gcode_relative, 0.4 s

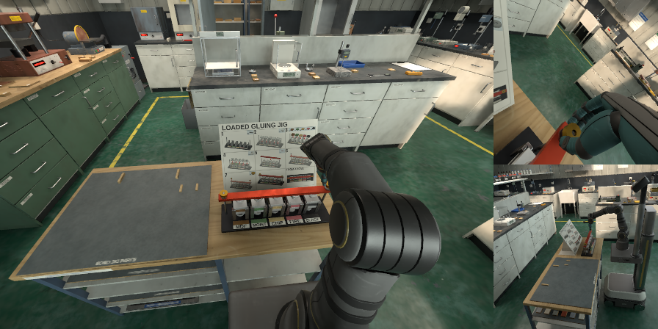R 434 -191 147, 2 0 -100, 10 -100 0, 18, tips 14 25 104, 18 55 105, 3 57 105. Base. Camera 23 150 633, 74 -8 -67, -10 -99 0

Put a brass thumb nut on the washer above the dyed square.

G91 G1 X-1.5 Y-2.1 Z-1.0 A0.1 B0.1 C-50.4 S3.5
